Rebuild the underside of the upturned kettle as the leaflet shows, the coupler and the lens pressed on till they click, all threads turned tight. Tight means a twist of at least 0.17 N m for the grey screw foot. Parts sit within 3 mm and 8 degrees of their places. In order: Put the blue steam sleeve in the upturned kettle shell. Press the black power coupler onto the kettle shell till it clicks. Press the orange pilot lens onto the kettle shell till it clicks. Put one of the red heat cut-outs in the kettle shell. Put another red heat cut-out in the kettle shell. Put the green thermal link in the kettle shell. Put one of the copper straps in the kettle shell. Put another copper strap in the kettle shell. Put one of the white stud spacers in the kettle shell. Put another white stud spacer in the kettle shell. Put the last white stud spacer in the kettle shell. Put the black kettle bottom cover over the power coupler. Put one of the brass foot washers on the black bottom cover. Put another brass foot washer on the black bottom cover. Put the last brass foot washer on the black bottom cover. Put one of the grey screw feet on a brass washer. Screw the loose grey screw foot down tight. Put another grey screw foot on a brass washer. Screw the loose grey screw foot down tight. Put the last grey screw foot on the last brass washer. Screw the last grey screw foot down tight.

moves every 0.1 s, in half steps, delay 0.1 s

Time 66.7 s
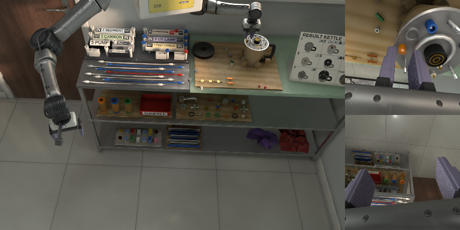C554 R401782425500600500403500474094e376729502 L624819629500600500600500498022e543769637

L500518500
L500524500
L500522500
L500520500
L500516500
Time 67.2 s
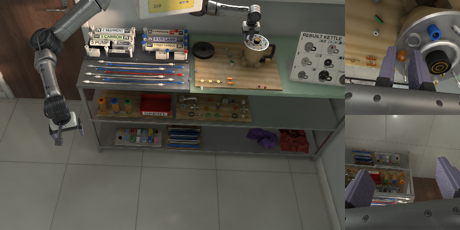C554 R401782425500600500403500474094e376729502 L624823630500600500600500498022e543769636

L500510500
hold
hold
L500500500500500500485
hold
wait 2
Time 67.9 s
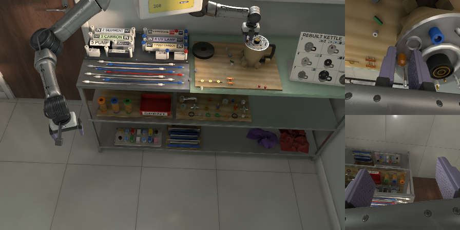C554 R401782425500600500403500474094e376729502 L624825629500600500600500498022e543770635

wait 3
L500500500500500500496
hold
hold
L502480501
L505458503500502500500
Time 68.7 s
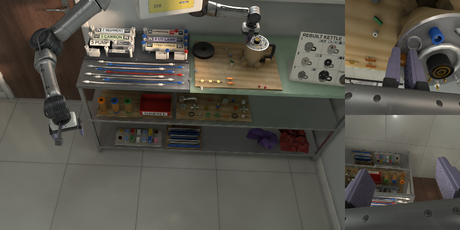C554 R401782425500600500403500474094e376729502 L624824629500600500600500498011e543770635

L523444513500508500500
L542444523500514500500
L568460535500524500500
L584484543500528500500
L581512544500528500500
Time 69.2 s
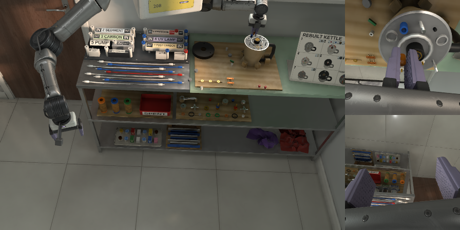C554 R401782425500600500403500474094e376729502 L635813635500600500599500486011e551766642

L564532534500522500500
L536544518500514500500
L514542507
L503526502
L500510500
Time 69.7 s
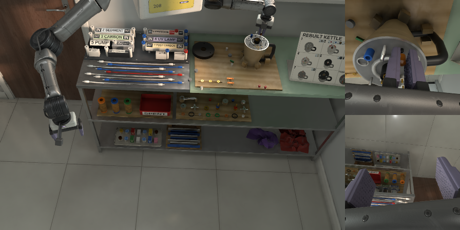C554 R401782425500600500403500474094e376729502 L646821641500600500596500472011e565764644

hold
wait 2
L500504500
L500508500
L500510500
L500510500
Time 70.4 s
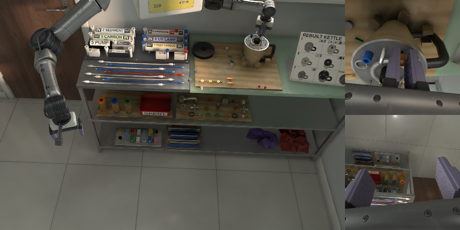C554 R401782425500600500403500474094e376729502 L646823641500600500596500472011e565765644

L500508500
L500508500501500498500
hold
hold
hold
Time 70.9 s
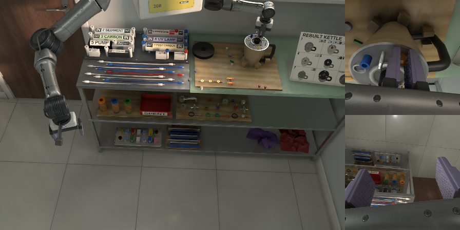C554 R401782425500600500403500474094e376729502 L646825641501600500596500472011e565766643

L500500500
L500506500
L498512499
L498516499
L495522497
L493528496
L492532495
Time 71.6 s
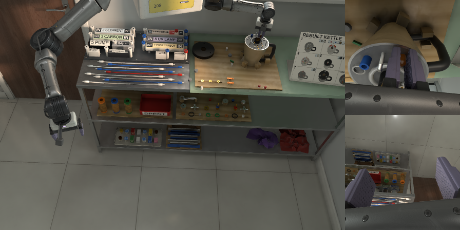C554 R402782425500600500403500474094e376729502 L647825641501600501596499472011e565766643

L492534495
L488536492
L487538491
hold
hold
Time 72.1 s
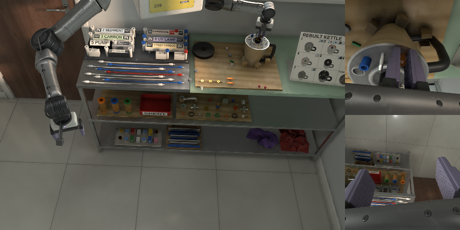C554 R402783425500600500403500474094e376729502 L647825642501600501596499472011e566766643

L487534491
L487528491
L488524492
L490520493
L493516496
L495514497
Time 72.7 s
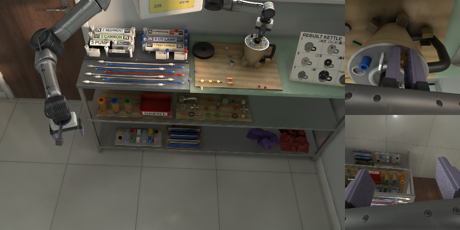C554 R402783425500600500403500474094e376729502 L647825641501600501596499472011e565766643

L497512498
L497510498
hold
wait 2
L497508498502500501508
hold
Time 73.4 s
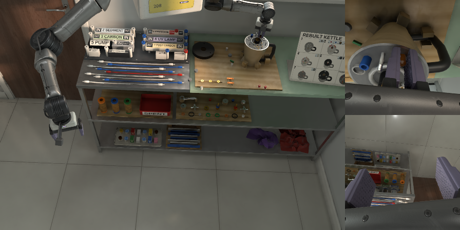C554 R401782425500600500403500474094e376729502 L647825641501600500596499472011e566766643

L498506499
L498504499
hold
L500502500
hold
L500500500
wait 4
L500498500
hold
hold
L500500500500500500510
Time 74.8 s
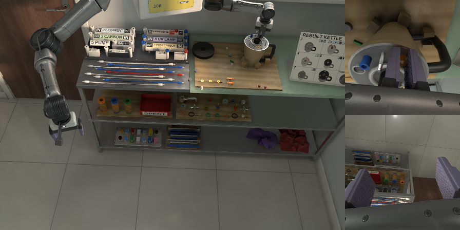C554 R401782425500600500403500474094e376729502 L646825641500600501596500472011e566766643

L500500500500500500505
hold
L500500500
hold
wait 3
L500480500
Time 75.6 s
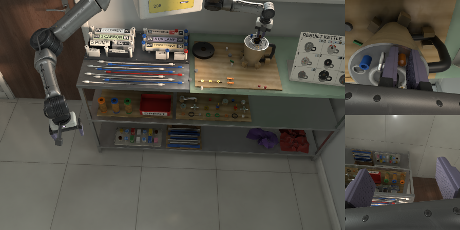C554 R401782425500600500403500474094e376729502 L646825641500600501596500472016e565766643

L499458497
L501440484
L500438464
L497452431
L495476406497500501509
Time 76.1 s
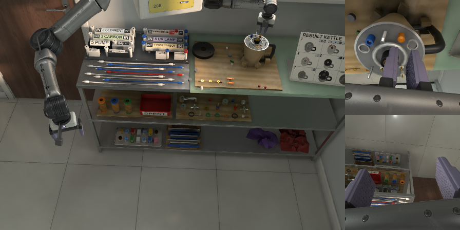C554 R401782425500600500403500474094e376729502 L646813636501600501596500472016e565764645

L495502390
L497518388
L496538392
L495556401
L495572409
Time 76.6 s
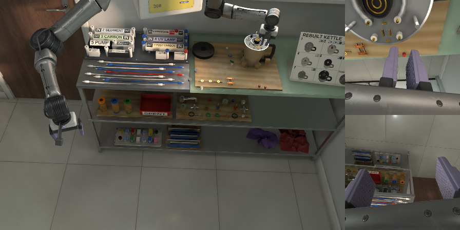C554 R401782425500600500403500474094e376729502 L645817609500600500596500472016e566772634

L496578414e509528446
L496582418e509524446
L495582420e509524442
L496582418e510524437
L496582418
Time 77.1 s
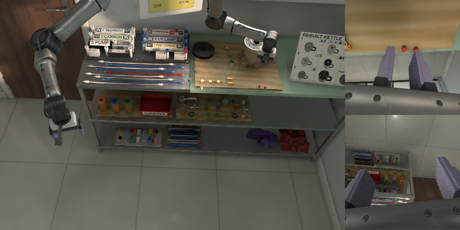C554 R401782425500600500403500474094e376729502 L644837587500600500596500472025e568779619

L496580421
L495576430
L497564453
L500548478
L502526494
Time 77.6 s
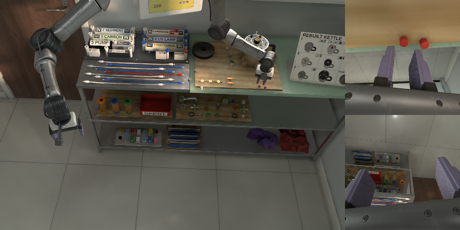C554 R401782425500600500403500474094e376729502 L643856570500600500596500472025e572783604

hold
hold
L499498502
L499500502
L501510503
L502518504
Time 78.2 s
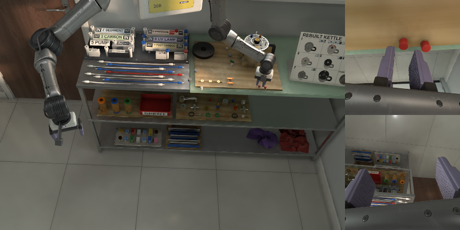C554 R401782425500600500403500474094e376729502 L643859570500600500596500472025e573784602

L502522504
L501522503
L502520501
L500518500
L500510500
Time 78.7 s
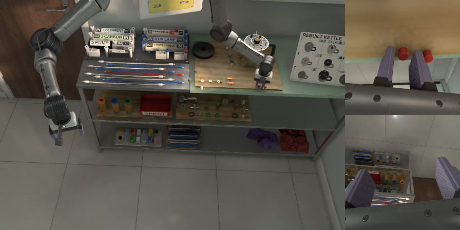C554 R401782425500600500403500474094e376729502 L643864571500600500596500472025e575784600

hold
hold
L500500500500500500485
hold
hold
hold
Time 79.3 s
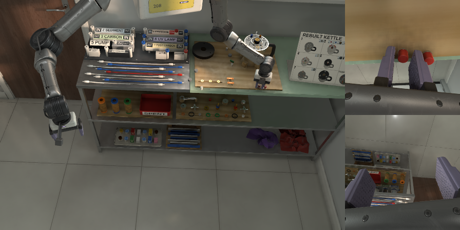C554 R401782425500600500403500474094e376729502 L643865571500600500596500472020e575784600

hold
hold
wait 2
L499482502
L501460503
L499440509
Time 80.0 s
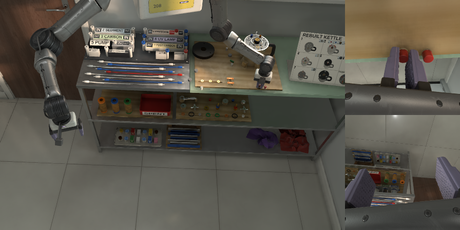C554 R401782425500600500403500474094e376729502 L643863571500600500596500472014e575784600

L496430517
L491422532e478492548
L489418546e477488557
L487414556
L485414560
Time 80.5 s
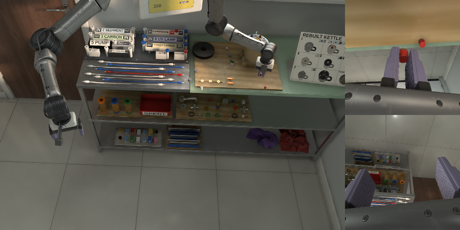C554 R401782425500600500403500474094e376729502 L641843578501600500596499472014e569782610

L484414561
L483414563
L482418567
L481424573
L480438582e475468560
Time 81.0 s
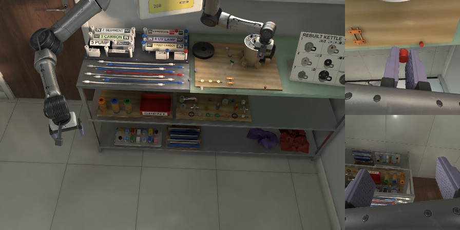C554 R401782425500600500403500474094e376729502 L637821594501600500596499472014e562777624

L476454592
L473474600
L474490602
L474500602
L474506598
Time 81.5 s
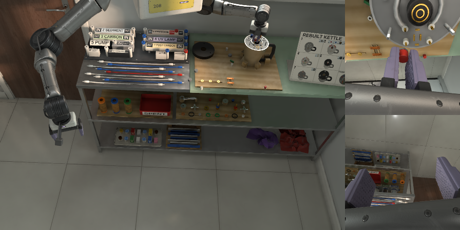C554 R401782425500600500403500474094e376729502 L631813619500600500596500472014e553769639

L479524580
L485540557
L492544531
L497538512
L500524500
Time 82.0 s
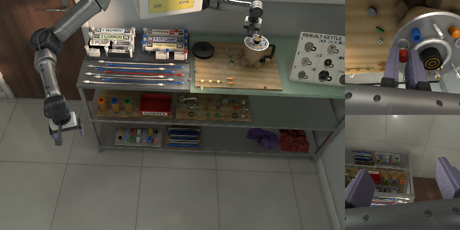C554 R401782425500600500403500474094e376729502 L627821635500600500596500472014e546764643

hold
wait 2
L500500500
L500504500
L501508503
L500510500
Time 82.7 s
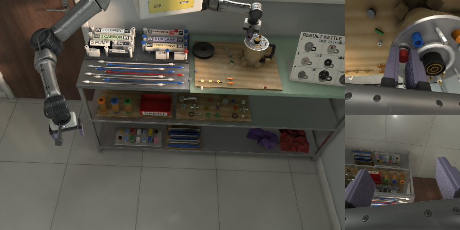C554 R401782425500600500403500474094e376729502 L627823634500600500596500472014e546765642

L500510500
hold
L500500500
hold
hold
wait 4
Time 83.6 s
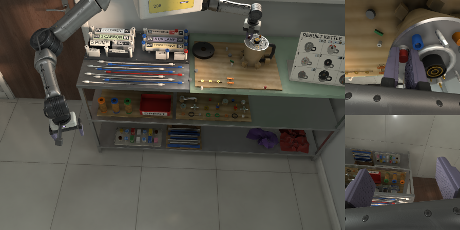C554 R401782425500600500403500474094e376729502 L627824635500600500596500472014e546765642

L498498499
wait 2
L500502500
L500506500
L501508498
L501508498
